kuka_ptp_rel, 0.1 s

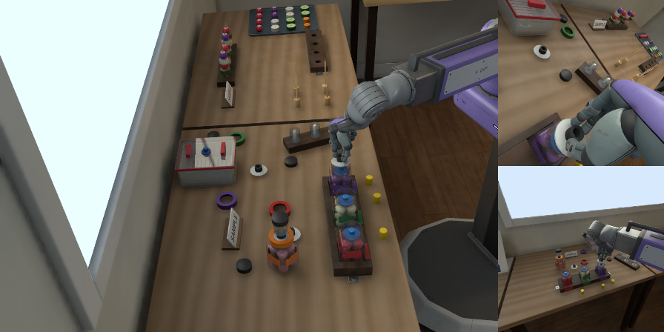R joints -14 96 53 -30 -100 96, 586 41 146, -1 12 -99, 6 -99 -12, 14, tips 16 33 122, 23 63 123, 6 62 122, -8 29 64, -17 31 56. Torso joints 684. Base. Camera 1130 1054 1071, -21 -74 -64, -93 34 -9

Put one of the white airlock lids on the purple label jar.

PTP_REL {A1 -0.21, A2 -0.29, A3 -2.7, A4 -0.29, A5 0.46, A6 0.51}
GRIP(0.0)
